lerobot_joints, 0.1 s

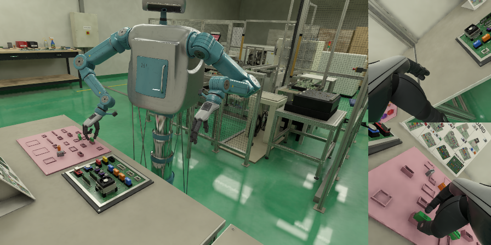R joints 43 53 -110 113 -11 -71 119, 304 -264 37, 5 -2 -100, 96 -26 5, 10, tips 14 29 125, 15 64 125, 6 43 74. L joints -44 37 33 144 41 -67 14, 257 376 229, 0 0 -100, -100 0 0, 96, tips 15 12 123, 21 -106 124, 4 -106 125. Torso joints 505. Base. Camera 1015 738 622, -80 -47 -38, -52 85 6
{"right_j1.pos": 43.3, "right_j2.pos": 52.9, "right_j3.pos": -110.0, "right_j4.pos": 113.0, "right_j5.pos": -11.1, "right_j6.pos": -71.3, "right_j7.pos": 119.3, "right_grip.pos": 10, "right_thumb_x.pos": 14.5, "right_thumb_y.pos": 29.1, "right_thumb_z.pos": 124.6, "right_index_x.pos": 15.1, "right_index_y.pos": 64.3, "right_index_z.pos": 125.2, "right_middle_x.pos": 6.5, "right_middle_y.pos": 43.2, "right_middle_z.pos": 74.3, "left_j1.pos": -44.5, "left_j2.pos": 37.1, "left_j3.pos": 33.1, "left_j4.pos": 143.7, "left_j5.pos": 41.1, "left_j6.pos": -67.2, "left_j7.pos": 14.3, "left_grip.pos": 100, "left_thumb_x.pos": 15.1, "left_thumb_y.pos": 12.0, "left_thumb_z.pos": 123.1, "left_index_x.pos": 21.2, "left_index_y.pos": -105.6, "left_index_z.pos": 124.2, "left_middle_x.pos": 4.1, "left_middle_y.pos": -106.2, "left_middle_z.pos": 125.3, "t1.pos": 504.5, "forward.pos": 0.0, "left.pos": 0.0, "turn_left.pos": 0.0}

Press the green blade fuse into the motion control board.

{"right_j1.pos": 43.1, "right_j2.pos": 52.7, "right_j3.pos": -110.0, "right_j4.pos": 112.5, "right_j5.pos": -11.5, "right_j6.pos": -71.0, "right_j7.pos": 119.6, "right_grip.pos": 10, "right_thumb_x.pos": 14.6, "right_thumb_y.pos": 29.2, "right_thumb_z.pos": 124.6, "right_index_x.pos": 14.9, "right_index_y.pos": 64.0, "right_index_z.pos": 124.9, "right_middle_x.pos": 6.3, "right_middle_y.pos": 43.4, "right_middle_z.pos": 73.9, "left_j1.pos": -44.5, "left_j2.pos": 37.1, "left_j3.pos": 33.1, "left_j4.pos": 143.6, "left_j5.pos": 41.1, "left_j6.pos": -67.2, "left_j7.pos": 14.3, "left_grip.pos": 100, "left_thumb_x.pos": 15.1, "left_thumb_y.pos": 12.0, "left_thumb_z.pos": 123.1, "left_index_x.pos": 21.2, "left_index_y.pos": -105.6, "left_index_z.pos": 124.2, "left_middle_x.pos": 4.1, "left_middle_y.pos": -106.2, "left_middle_z.pos": 125.3, "t1.pos": 504.5, "forward.pos": 0.0, "left.pos": 0.1, "turn_left.pos": 0.0}
